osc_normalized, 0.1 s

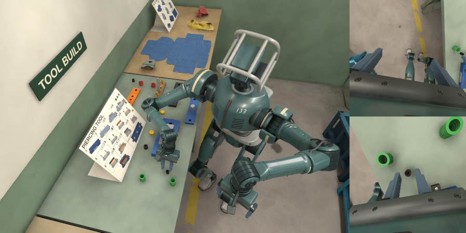R 456 -111 54, 23 10 -97, 39 -92 -1, 32. L 493 268 296, 0 0 -100, 0 -100 0, 110. Base. Camera 871 351 1122, -49 -47 -74, -68 74 -2

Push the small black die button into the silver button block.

[0.001, 0.002, -0.044, 0.000, 0.000, 0.000, 0.42, 0.000, 0.000, 0.000, 0.000, 0.000, 0.000, -1.00, 0.000, 0.000, 0.000]
